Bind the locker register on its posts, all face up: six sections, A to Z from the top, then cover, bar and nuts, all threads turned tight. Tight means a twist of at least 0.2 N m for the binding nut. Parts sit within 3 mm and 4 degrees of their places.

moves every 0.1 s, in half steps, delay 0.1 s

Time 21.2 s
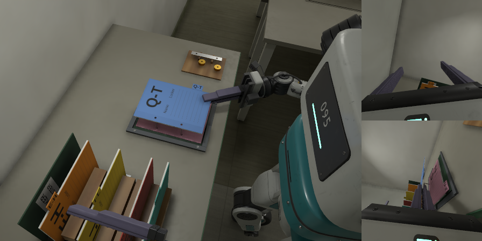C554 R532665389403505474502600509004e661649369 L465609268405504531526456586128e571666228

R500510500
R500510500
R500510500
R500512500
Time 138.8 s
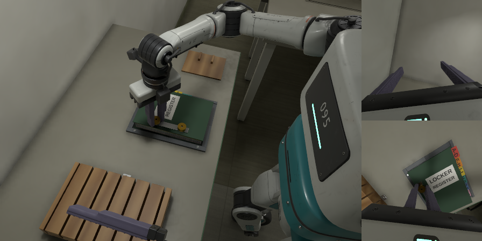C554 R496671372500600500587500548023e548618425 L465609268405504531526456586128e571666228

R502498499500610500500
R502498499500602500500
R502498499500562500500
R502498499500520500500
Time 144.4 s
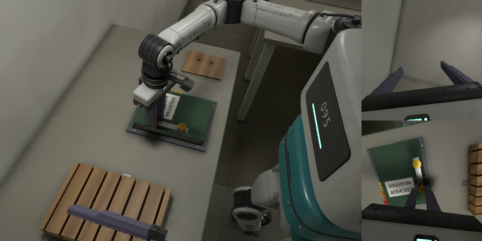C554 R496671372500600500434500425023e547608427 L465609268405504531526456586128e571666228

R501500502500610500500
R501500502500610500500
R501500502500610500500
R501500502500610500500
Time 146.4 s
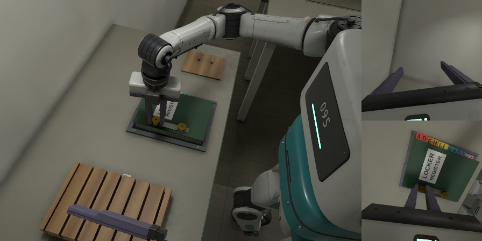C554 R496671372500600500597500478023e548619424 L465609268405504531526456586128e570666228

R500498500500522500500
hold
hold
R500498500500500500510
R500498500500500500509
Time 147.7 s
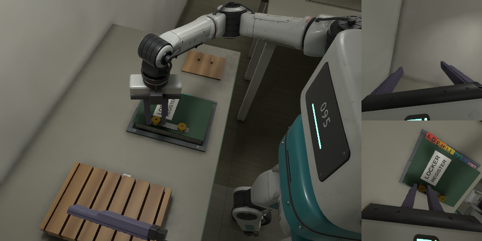C554 R496671372500600500599500515032e548618425 L465609268405504531526456586128e570666228

R500500500500390500500
R500500500500390500500
R500500500500390500500
R500498500498390501500
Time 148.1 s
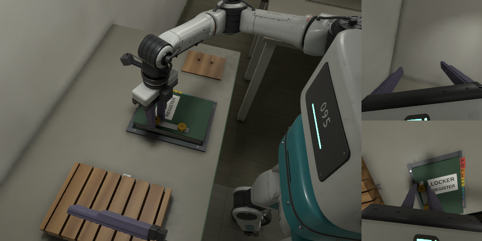C554 R496671372500600500554500584032e548615425 L465609268405504531526456586128e570666228

R500500500500390500500
R500500500500390500500
R500500500500390500500
R500500500500392500500
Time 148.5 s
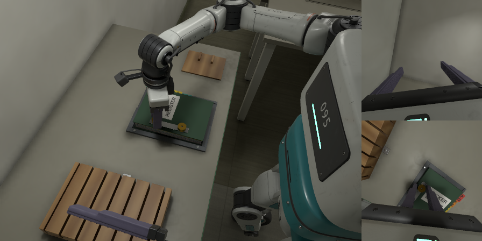C554 R496671372500600500472500596032e548613426 L465609268405504531526456586128e571666228

R500500500500392500500
R500500500500390500500
R500500500500390500500
R500500500500390500500
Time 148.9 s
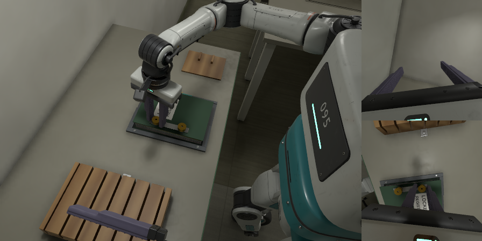C554 R496671372500600500410500544032e548611427 L465609268405504531526456586128e570666228

R500500500500390500500
R500498500500390500500
R500500500500390500500
R500500500500390500500
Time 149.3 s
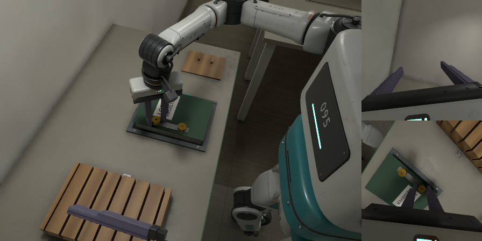C554 R496671372500600500408500461032e548609427 L465609268405504531526456586128e570666228

R500500500500392500500
R500500500502392499500
R500500500502390499500
R500500500500390500500
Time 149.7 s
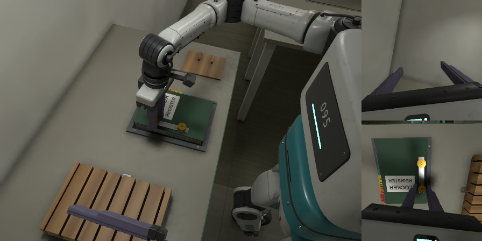C554 R496671372500600500467500406032e547607427 L465609268405504531526456586128e570666228

R500500500500398500500
R500500500500436500500
hold
hold
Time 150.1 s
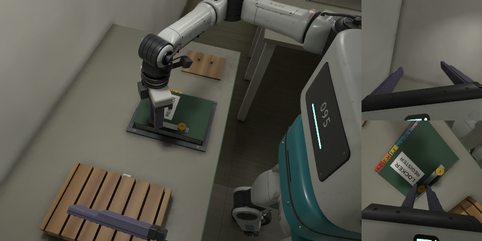C554 R496671372500600500536500407032e547606427 L465609268405504531526456586128e570666228

hold
R500500500500500500468
hold
hold
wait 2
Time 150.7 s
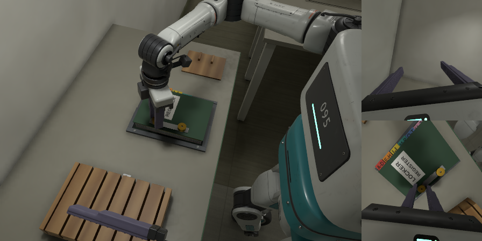C554 R496671372500600500537500407027e547606427 L465609268405504531526456586128e570666228

R500500500
R500500500500526500500
R500500500500570500500
R500500500500600500500
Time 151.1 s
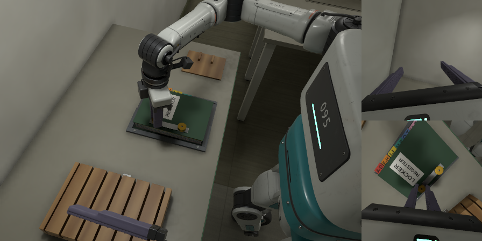C554 R496671372500600500521500402023e547606427 L465609268405504531526456586128e570666228

R500500500500608500500
R500500500500610500500
R500500500500610500500
R500500500500610500500
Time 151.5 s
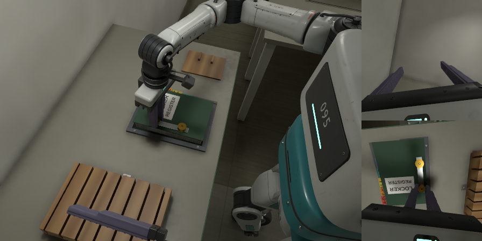C554 R496671372500600500442500418023e547608427 L465609268405504531526456586128e570666228

R501500502500610500500
R501500502500610500500
R501500502500610500500
R501500502500610500500
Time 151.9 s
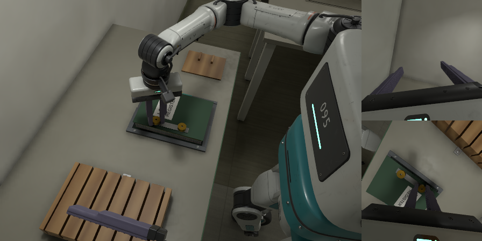C554 R496671372500600500401500489023e547610427 L465609268405504531526456586128e570666228

R501500502500610500500
R501500502500610500500
R501500502500610500500
R501500502500610500500
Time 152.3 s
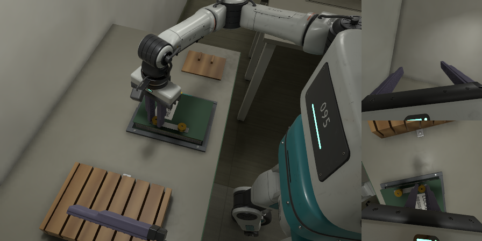C554 R496671372500600500426500567023e548612426 L465609268405504531526456586128e570666228

R501500502500610500500
R501500502500610500500
R503500501500610500500
R503500501500610500500
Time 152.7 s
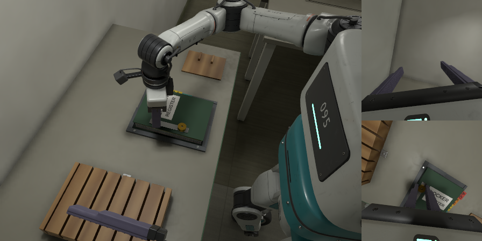C554 R496671372500600500501500600023e548614426 L465609268405504531526456586128e570666228

R503500501500610500500
R502500499500610500500
R502500499500608500500e502506499
R502500499500608500500
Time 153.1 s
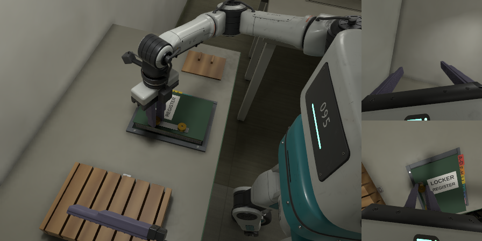C554 R496671372500600500576500565023e548617425 L465609268405504531526456586128e570666228

R502500499500610500500
R502500499500610500500
R500500500500610500500
R500500500500584500500
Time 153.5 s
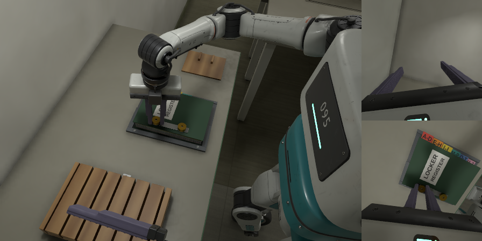C554 R496671372500600500599500487023e548619424 L465609268405504531526456586128e571666228

R500500500500540500500
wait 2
R500500500500500500510
R500500500500500500509
hold
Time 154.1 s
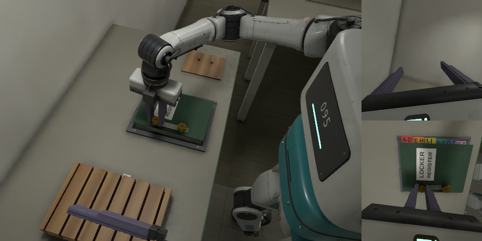C554 R496672372500600500592500460023e548620424 L465609268405504531526456586128e571666228

hold
R500500500500492500500
R500500500500456500500
R500498500500418500500
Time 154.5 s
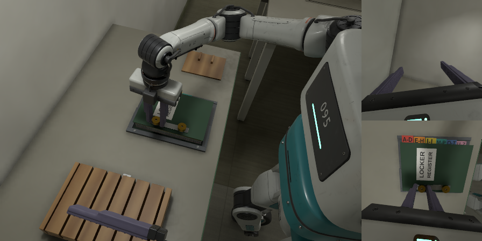C554 R496672372500600500593500462032e548620424 L465609268405504531526456586128e571666228

R500500500500402500500
R500500500500398500500
R500500500500398500500
R500500500500398500500
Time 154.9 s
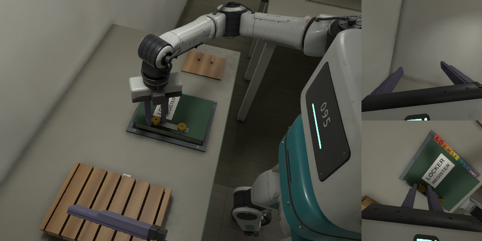C554 R496672372500600500595500531032e548618425 L465609268405504531526456586128e571666228

R500500500500398500500
R500500500500398500500
R500500500500398500500
R500498500498398501500
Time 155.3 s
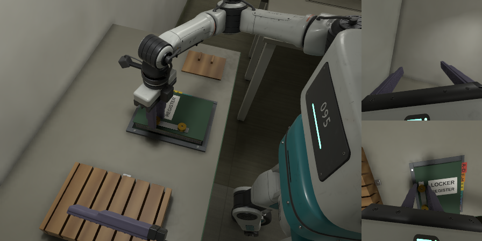C554 R496672372500600500546500589032e548615425 L465609268405504531526456586128e571666228

R500500500500398500500
R500500500500400500500
R500500500500400500500
R500500500500398500500
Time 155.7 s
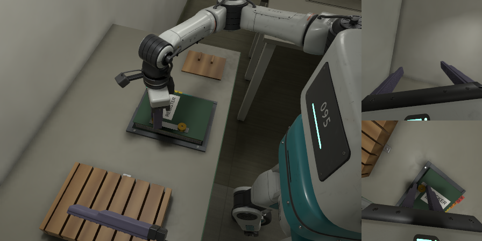C554 R496671372500600500470500595032e548613426 L465609268405504531526456586128e571666228

R500500500500398500500
R500500500500406500500
R500500500500442500500
R500500500500480500500
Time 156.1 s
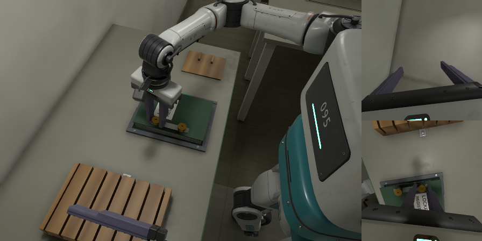C554 R496671372500600500412500548032e548611427 L465609268405504531526456586128e571666228

hold
hold
R500500500500500500468
hold
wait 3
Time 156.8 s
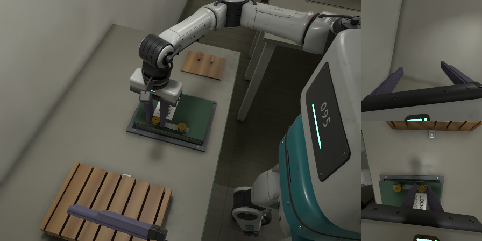C554 R496671372500600500408500540032e548611427 L465609268405504531526456586128e571666228

hold
R500500500499508498500
R500500500499544498500
R500500500500582500500
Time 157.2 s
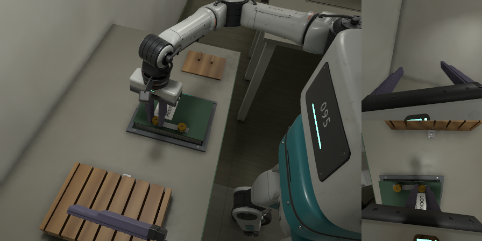C554 R496671372500600500409500542023e548611427 L465609268405504531526456586128e571666228

R500500500500598500500
R500500500500602500500
R500500500500602500500
R500500500500602500500
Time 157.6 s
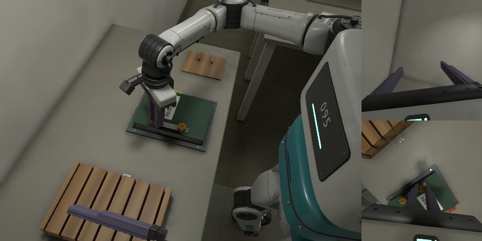C554 R496671372500600500457500590023e548613426 L465609268405504531526456586128e571666228

R500500500500602500500
R500500500500602500500
R500500500500602500500
R500500500500602500500
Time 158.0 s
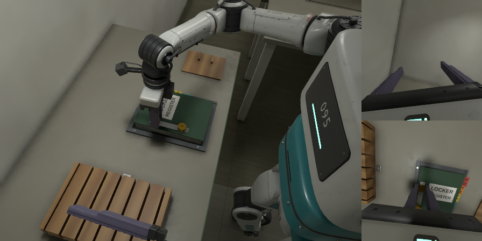C554 R496672372500600500534500594023e548615426 L465609268405504531526456586128e571666228

R500500500500602500500
R500500500500604500500
R501500502500604500500
R501500502500602500500
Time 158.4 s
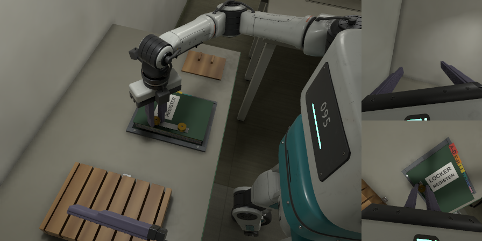C554 R496672372500600500590500543023e548618425 L465609268405504531526456586128e571666228

R501500502500602500500
R500500500500596500500
R500500500500560500500
R500500500500522500500
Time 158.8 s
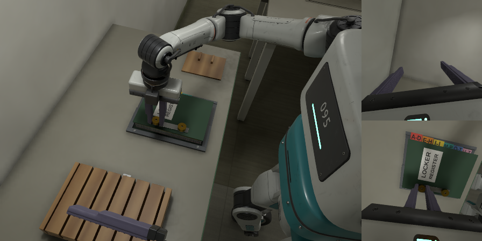C554 R496672372500600500595500469023e548620424 L465609268405504531526456586128e571666228

hold
hold
R501500502500500500515
hold
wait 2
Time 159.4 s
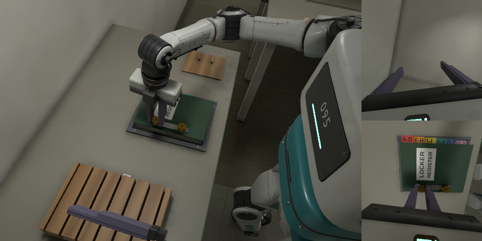C554 R496672372500600500592500460023e549621423 L465609268405504531526456586128e571666228

hold
hold
R499498498500492500500
R499488498500456500500
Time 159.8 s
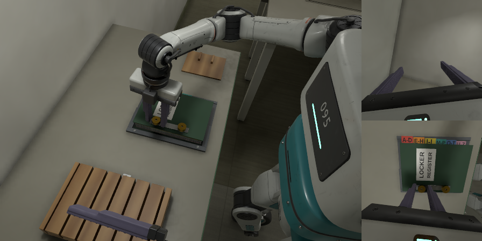C554 R496672372500600500592500461038e549621424 L465609268405504531526456586128e571666228

R500480500500418500500e496472509
R500476500500400500500e495452515
R502478499500396500500e495458512
R504488500500396500500
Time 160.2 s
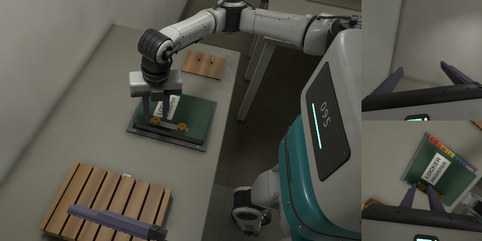C554 R496667372500600500598500522038e548615425 L465609268405504531526456586128e571666228

R508496498500396500500
R513498495500398500500
R519500494500398500500
R524500493499396498500
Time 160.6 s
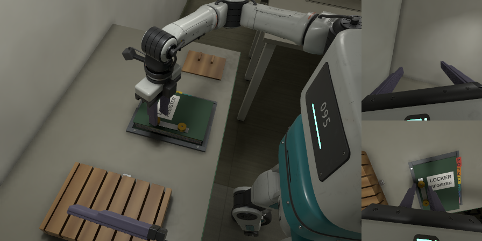C554 R499666371500600500553500585038e548611427 L465609268405504531526456586128e571666228

R527500494499396498500
R530500492500396500500
R532500491500398500500
R532500491500398500500
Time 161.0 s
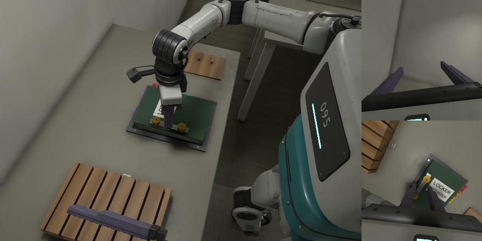C554 R505666369500600500475500597038e549610429 L465609268405504531526456586128e571666228

R532500491500396500500
R530500492499396498500
R528500493499398498500
R522500494500398500500
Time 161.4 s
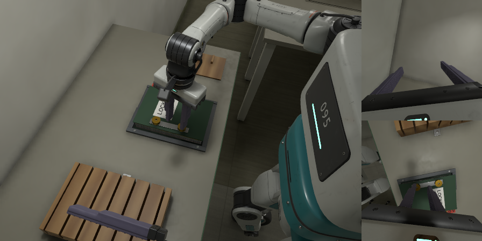C554 R512666367500600500413500550038e551609431 L465609268405504531526456586128e571666228

R518500495500396500500
R511500496500396500500
R506500499500398500500
R503506501502398499500
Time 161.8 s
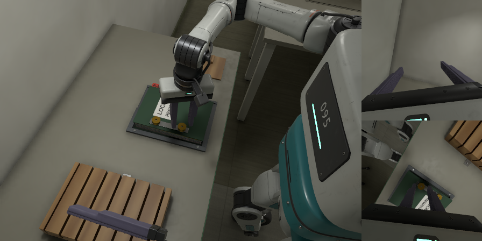C554 R515666366499600500404499473038e552608432 L465609268405504531526456586128e571666228

R500512500502396499500
R499516498500396500500
R500516500500396500500
R501516502500396500500
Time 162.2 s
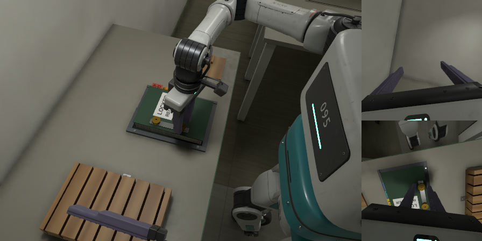C554 R515669366500600500452500412038e552608432 L465609268405504531526456586128e571666228

R500514500500404500500e501496502
R500510500500442500500e500494500
hold
R500500500500498500500
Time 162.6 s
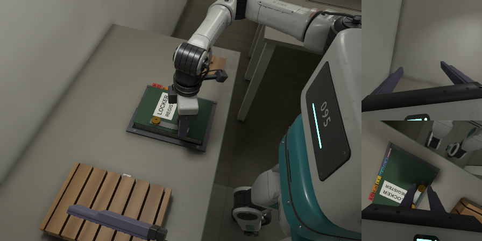C554 R515671366500600500506500400038e552608432 L465609268405504531526456586128e571665228

hold
R500500500500500500462
hold
hold
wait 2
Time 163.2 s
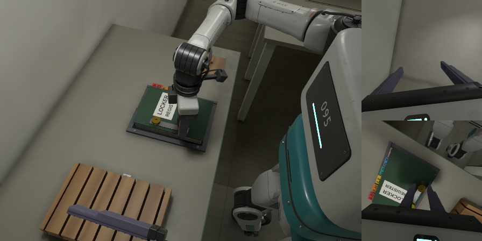C554 R515671366500600500506500400033e552607432 L465609268405504531526456586128e571665228

hold
R500500500500508500500
R500500500500550500500
R500500500500594500500
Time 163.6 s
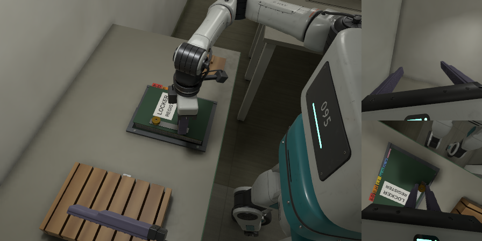C554 R515671366500600500498500400023e552608432 L465609268405504531526456586128e571665228

R500500500500610500500
R500500500500614500500
R500500500500616500500
R500500500500616500500
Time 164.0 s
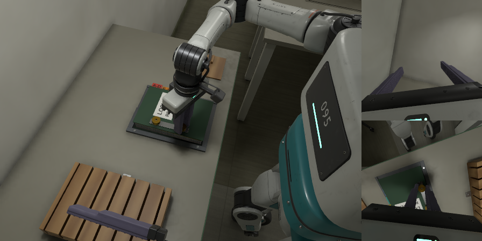C554 R515671367500600500424500435023e552610432 L465609268405504531526456586128e571665228

R499500498500616500500
R499500498498616501500e500502500
R499500498498616501500
R499500498500616500500
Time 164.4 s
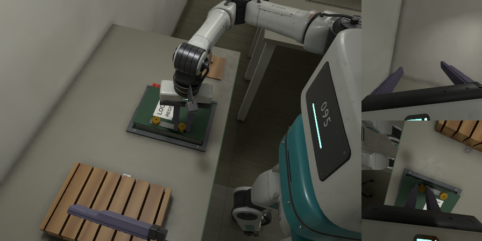C554 R516671367500600500402500518023e552611431 L465609268405504531526456586128e571666228

R499500498500616500500
R499500498498616501500
R499500498498616501500
R500500500500612500500
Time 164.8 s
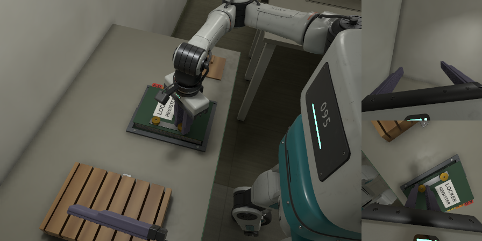C554 R516671366500600500451500587023e553614431 L465609268405504531526456586128e571666228

R500500500500590500500
R500500500500566500500
R500500500500554500500
R500500500500552500500
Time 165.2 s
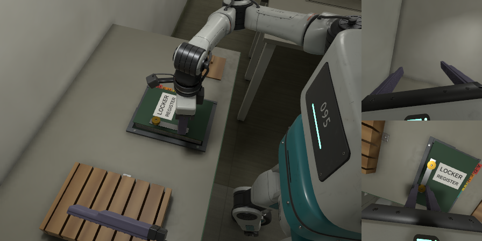C554 R516671366500600500511500599023e553616431 L465609268405504531526456586128e571666228

R500500500500552500500
R500500500500550500500
R500500500500550500500
R500500500500552500500
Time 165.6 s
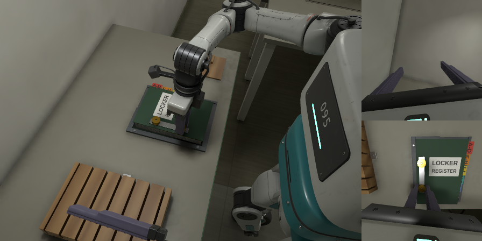C554 R515671366500600500546500589023e553617430 L465609268405504531526456586128e571666228

R500500500500554500500
R500500500500550500500
R500500500500530500500
hold
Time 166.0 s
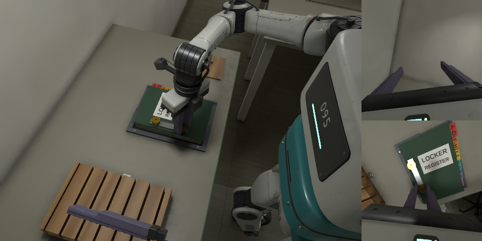C554 R515671366500600500575500567025e553618430 L465609268405504531526456586128e571666228

hold
R500500500500502500513
hold
hold
hold
